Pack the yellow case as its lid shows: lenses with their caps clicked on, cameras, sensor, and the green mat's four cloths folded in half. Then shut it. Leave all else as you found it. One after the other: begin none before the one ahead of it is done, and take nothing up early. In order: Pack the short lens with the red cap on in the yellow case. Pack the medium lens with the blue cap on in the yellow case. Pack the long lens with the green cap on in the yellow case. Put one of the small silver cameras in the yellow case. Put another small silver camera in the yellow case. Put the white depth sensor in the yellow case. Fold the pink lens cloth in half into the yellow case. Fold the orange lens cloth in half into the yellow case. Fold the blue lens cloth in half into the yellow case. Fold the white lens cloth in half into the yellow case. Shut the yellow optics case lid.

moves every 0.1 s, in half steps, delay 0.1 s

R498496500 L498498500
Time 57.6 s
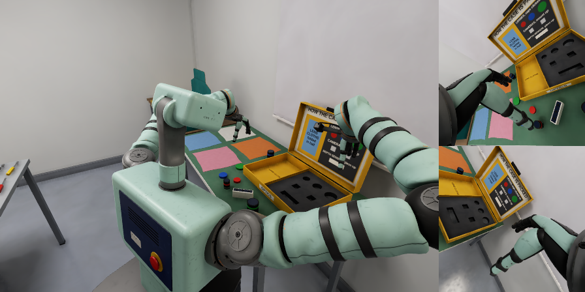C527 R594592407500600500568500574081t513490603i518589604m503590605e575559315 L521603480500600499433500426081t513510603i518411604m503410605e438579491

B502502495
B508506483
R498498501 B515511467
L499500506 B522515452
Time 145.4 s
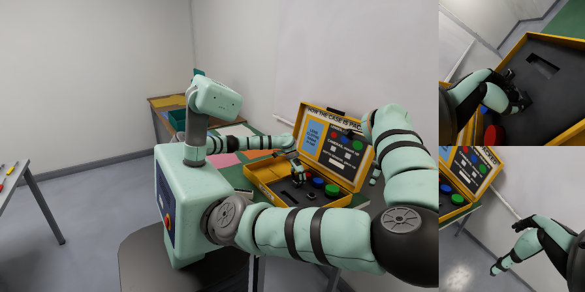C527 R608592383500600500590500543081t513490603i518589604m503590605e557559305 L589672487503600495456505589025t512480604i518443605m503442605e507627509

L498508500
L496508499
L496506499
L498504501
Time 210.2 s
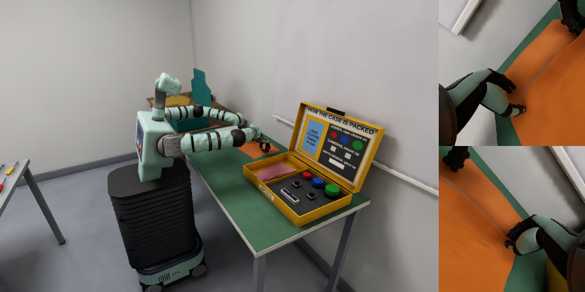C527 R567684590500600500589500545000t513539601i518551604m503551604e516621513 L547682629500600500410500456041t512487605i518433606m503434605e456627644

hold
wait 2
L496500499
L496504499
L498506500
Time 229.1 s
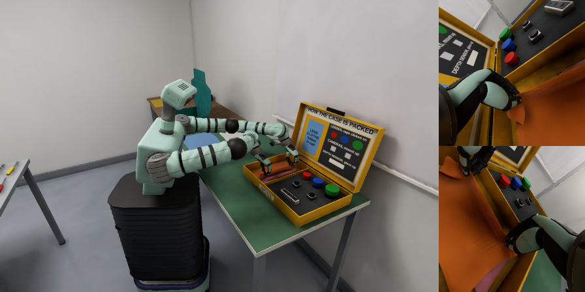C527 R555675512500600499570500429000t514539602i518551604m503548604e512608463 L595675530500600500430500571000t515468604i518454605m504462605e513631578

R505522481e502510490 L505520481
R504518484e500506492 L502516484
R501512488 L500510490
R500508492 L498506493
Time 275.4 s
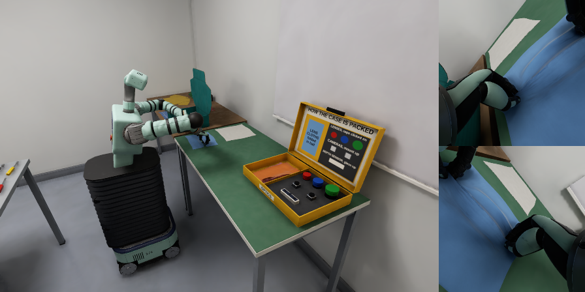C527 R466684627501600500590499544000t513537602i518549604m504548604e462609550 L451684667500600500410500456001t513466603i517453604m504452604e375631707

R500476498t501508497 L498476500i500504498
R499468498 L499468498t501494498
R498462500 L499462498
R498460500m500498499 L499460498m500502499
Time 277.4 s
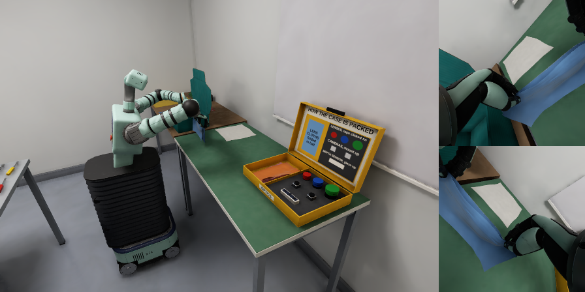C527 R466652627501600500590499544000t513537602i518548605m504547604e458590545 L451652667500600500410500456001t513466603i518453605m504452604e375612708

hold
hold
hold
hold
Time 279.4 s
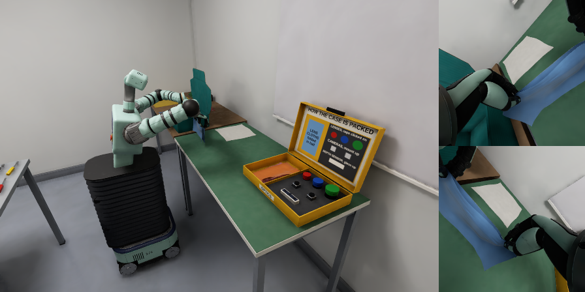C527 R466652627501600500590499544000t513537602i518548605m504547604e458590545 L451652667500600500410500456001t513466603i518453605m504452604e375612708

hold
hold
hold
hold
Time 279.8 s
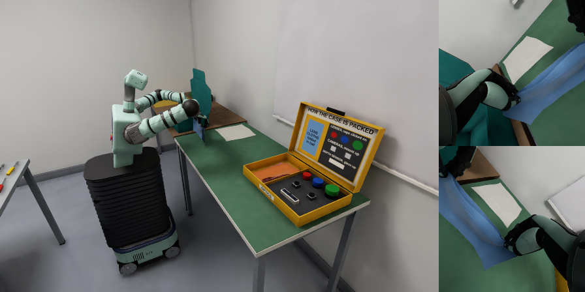C527 R466652627501600500590499544000t513537602i518548605m504547604e458590545 L451652667500600500410500456001t513466603i518453605m504452604e375612708

hold
hold
hold
hold
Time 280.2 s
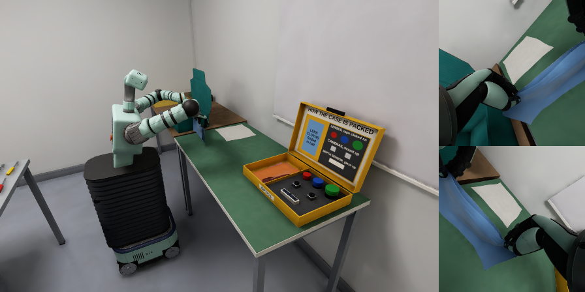C527 R466652627501600500590499544000t513537602i518548605m504547604e458590545 L451652667500600500410500456001t513466603i518453605m504452604e375612708

hold
hold
hold
hold
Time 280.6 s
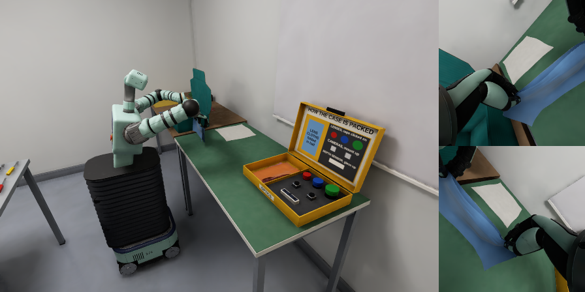C527 R466652627501600500590499544000t513537602i518548605m504547604e458590545 L451652667500600500410500456001t513466603i518453605m504452604e375612708

hold
hold
hold
hold
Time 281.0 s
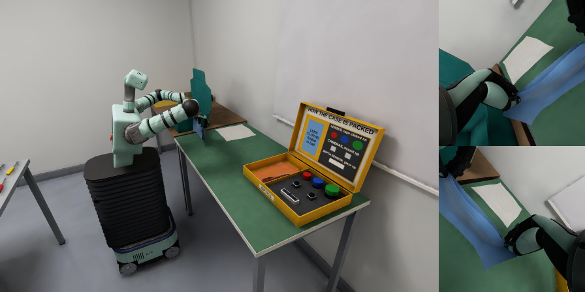C527 R466652627501600500590499544000t513537602i518548605m504547604e458590545 L451652667500600500410500456001t513466603i518453605m504452604e375612708

hold
hold
hold
hold
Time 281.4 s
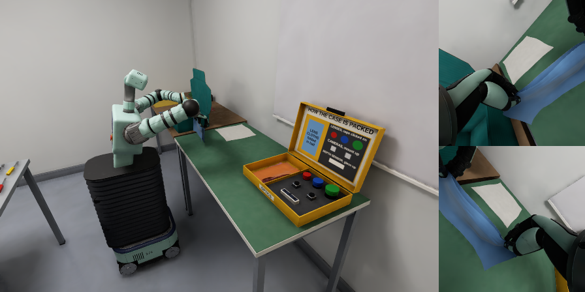C527 R466652627501600500590499544000t513537602i518548605m504547604e458590545 L451652667500600500410500456001t513466603i518453605m504452604e375612708

hold
hold
hold
hold
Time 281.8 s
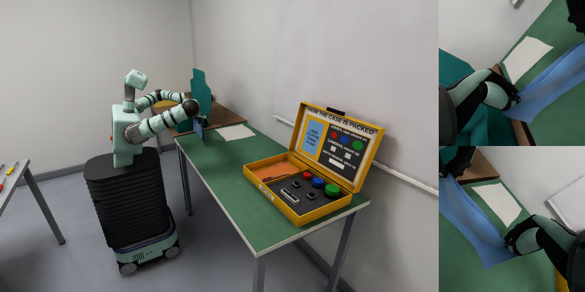C527 R466652627501600500590499544000t513537602i518548605m504547604e458590545 L451652667500600500410500456001t513466603i518453605m504452604e375612708

hold
hold
hold
hold
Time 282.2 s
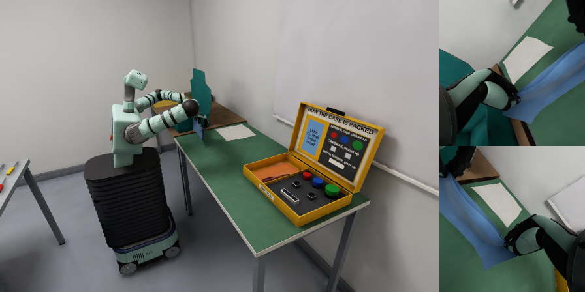C527 R466652627501600500590499544000t513537602i518548605m504547604e458590545 L451652667500600500410500456001t513466603i518453605m504452604e375612708

hold
hold
hold
hold
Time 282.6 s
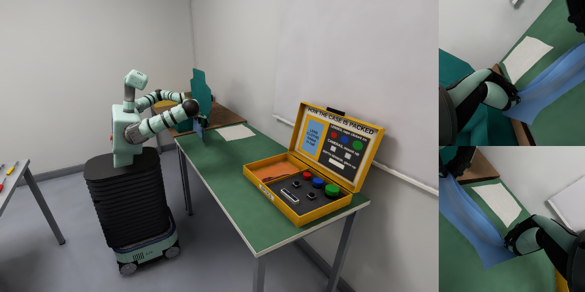C527 R466652627501600500590499544000t513537602i518548605m504547604e458590545 L451652667500600500410500456001t513466603i518453605m504452604e375612708

hold
hold
hold
hold
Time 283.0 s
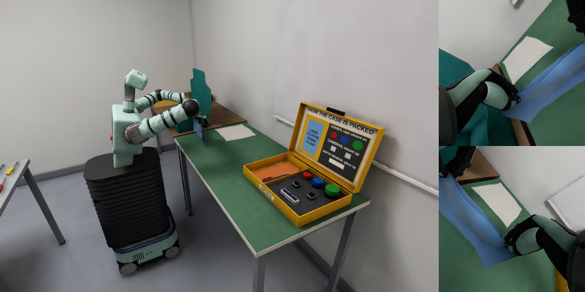C527 R466652627501600500590499544000t513537602i518548605m504547604e458590545 L451652667500600500410500456001t513466603i518453605m504452604e375612708

hold
hold
hold
hold
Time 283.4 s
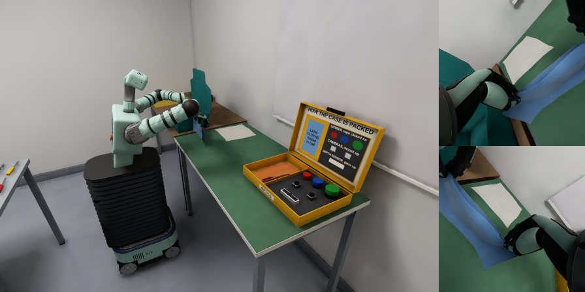C527 R466652627501600500590499544000t513537602i518548605m504547604e458590545 L451652667500600500410500456001t513466603i518453605m504452604e375612708

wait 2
B502496498
B507486492
B514473486
B519462480
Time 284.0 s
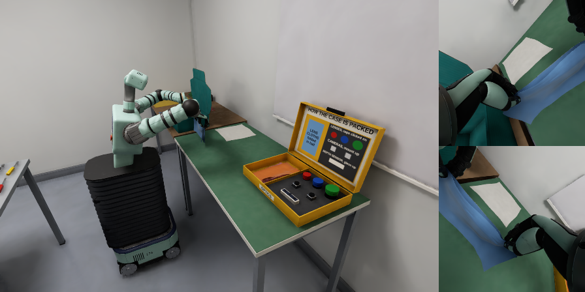C527 R468652625501600500590499543000t513537602i518548605m504547604e460590542 L453652665501600500410501457001t513466603i518453605m504452604e379613705

B523453476
B526448473
B527447472
B525449472
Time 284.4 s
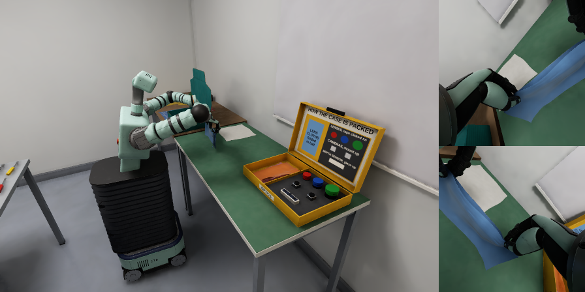C527 R489652601500600501593499536000t513537602i518548605m504547604e474590519 L477652641500600500407500464001t513466603i518453605m504452604e405613688

B523453475
B519461480
B514472485
B508485491
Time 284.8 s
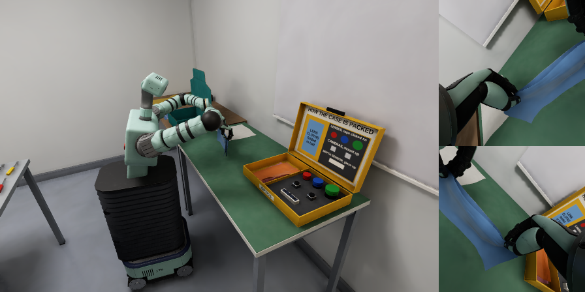C527 R508652575500600501596499529000t513537602i518548605m504547604e487590495 L499652616500600501404500471001t513466603i518453605m504452604e429612669

hold
hold
hold
hold
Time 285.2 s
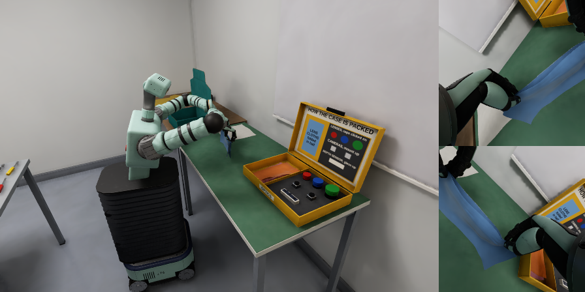C527 R510652570501600500596499528000t513537602i518548605m504547604e489590490 L502652612500600500404500472001t513466603i518453605m504452604e434612665

hold
hold
hold
hold
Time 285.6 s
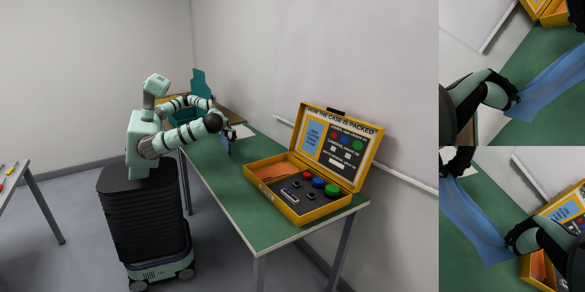C527 R511652570501600500596499528000t513537602i518548605m504547604e489590490 L503652611500600500404500472001t513466603i518453605m504452604e434613665

hold
hold
hold
hold
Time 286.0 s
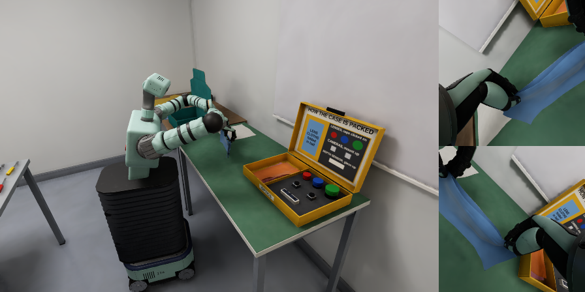C527 R511652570501600500596499528000t513537603i518548605m504547604e489590490 L503652612500600500404500472001t513466603i518453605m504452604e434612665

hold
R496496499500502500500 L500496500500502500500
R496498501500504500500 L503496503500504500500
R495498503500506500500 L507498506500506500500
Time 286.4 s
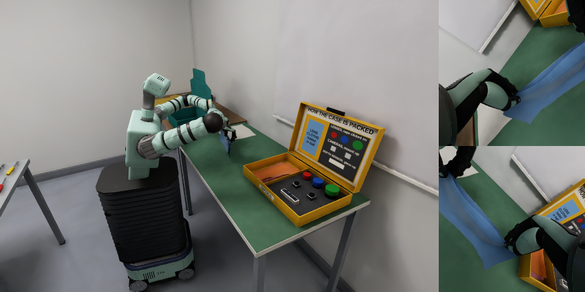C527 R511652570501600500596499527000t513537602i518548605m504547604e489590491 L503652612500600500404500473001t513466603i518453605m504452604e434613665

R495498505500508500500 L510500509500508500500
R494498509500512500500 L516500510500512500500
R491500510500514500500 L520498511500514498500
R491500512500518500500 L523498514500516498500
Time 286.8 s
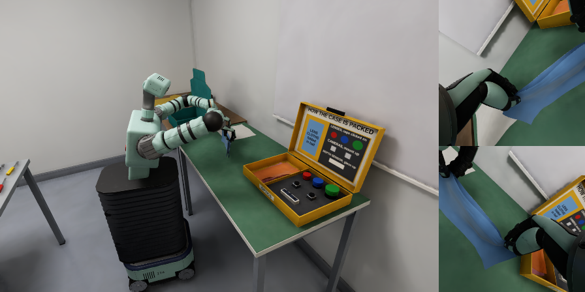C527 R510652572500600500598500521000t513537602i518548605m504547604e489590494 L506653614500600500402500479001t513466603i518453605m504452604e433614666

R488500514500520500500 L525500516500520500500
R488500516500520498500 L527500515500520498500
R489500520500520498500 L529500515500522498500
R488500522500522500500 L532500514500522500500
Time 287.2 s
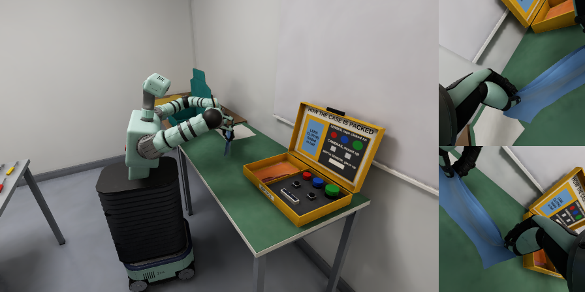C527 R508653575501600500600499507000t513537603i518548605m504547604e488589501 L512653617500600500400500493001t514466603i518453605m504452604e433617666

R488502524500524500500 L534500514500524500500
R488502524500524500500 L532500512500524498500
R488500526500524500500 L532500512500524498500
R489500528500524500500 L533500510502524499500
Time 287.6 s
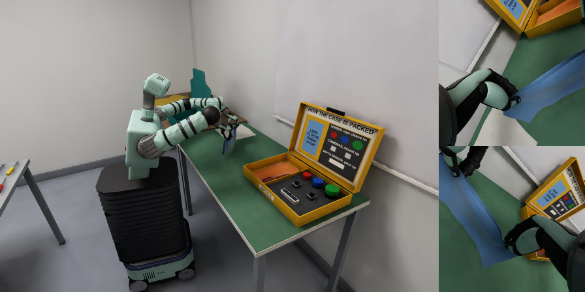C527 R506654581500600500599500489000t513537603i518548605m504547604e485589511 L519654621500600500401500511001t514466603i518453605m504452604e435620665

R489500528500524500500 L531500508500524498500
R489500528500522498500 L530500505500522498500
R491500529500522498500 L528500505500522498500
R493500527502522500500 L524500504502520500500
